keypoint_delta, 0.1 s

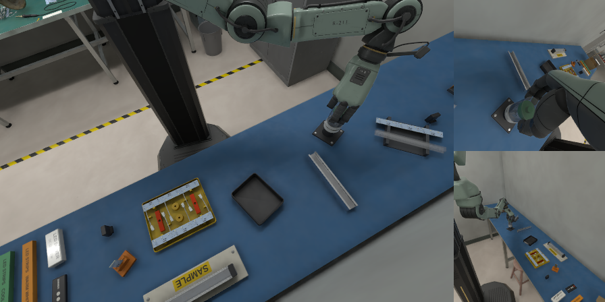R 318 550 427, 3 98 18, -55 17 -82, 48, tips 20 22 149, 31 89 150, 8 88 149, -14 49 74. Camera 689, -8 88 47, 100 9 0

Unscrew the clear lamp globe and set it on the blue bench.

R507499499467503495511498507t501518497i499491499m500492498r500501497
